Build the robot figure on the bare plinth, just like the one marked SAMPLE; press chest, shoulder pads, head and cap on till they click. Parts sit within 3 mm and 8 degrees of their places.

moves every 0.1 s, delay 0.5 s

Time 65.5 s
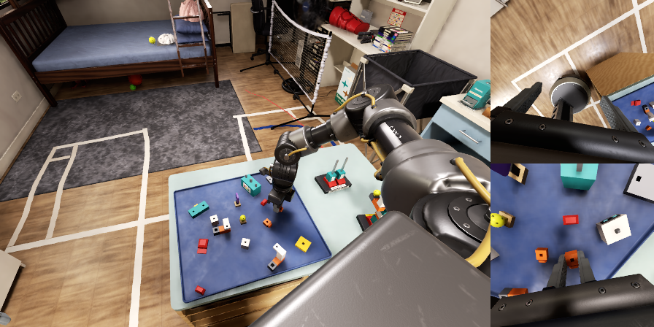C546 R532681370500600500558500581021e576571357 L383626255501600500547499589110e351530210

R555477531500514499500
R555476531500514500500
R555476531500514500500
R555477532501514499500
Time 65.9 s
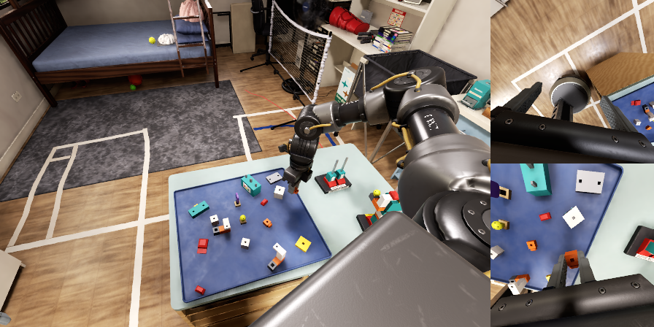C546 R547667379499600500571501570021e591561352 L383626255501600500547499588110e351530210

R555478531501514499500
R552484530500513499500
R546492526500511499500
R533506519500509499500
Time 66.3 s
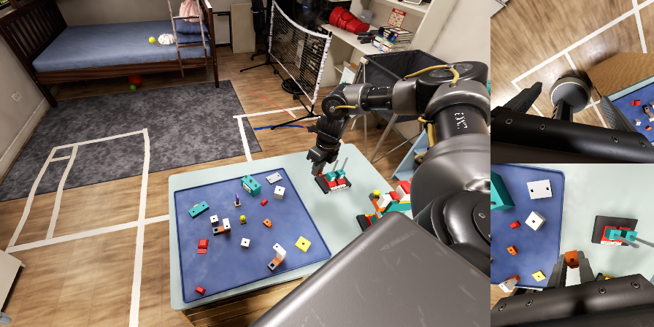C546 R573657393499600499585501553021e600558347 L383626255501600500547499589110e351530210

R519515511501506499500
R508514505
R502506502
R499501500500500500500
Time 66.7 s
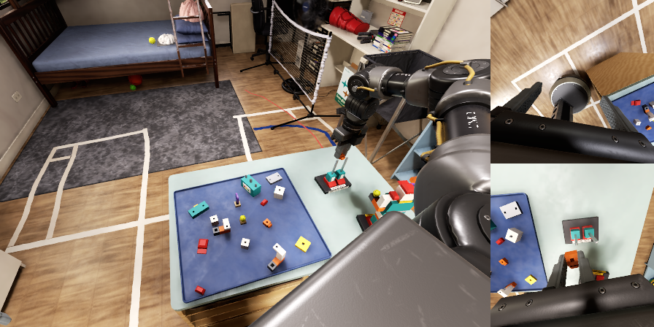C546 R591650404499600499592501538021e598558348 L383626255501600500547499588110e351530210

hold
hold
R500505500
R500509500
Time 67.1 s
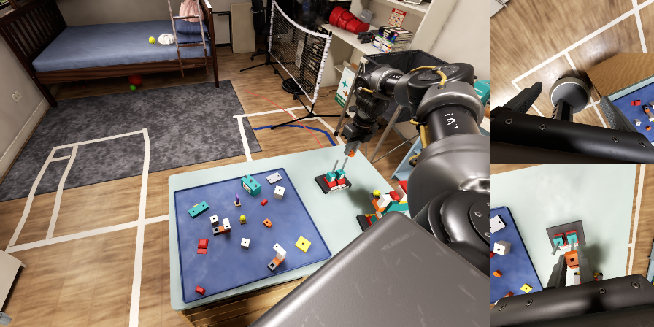C546 R599654408500600500595500531021e595561350 L383626255501600500547499588110e351530210

R500510500
R499509500
R500508500
R500507500
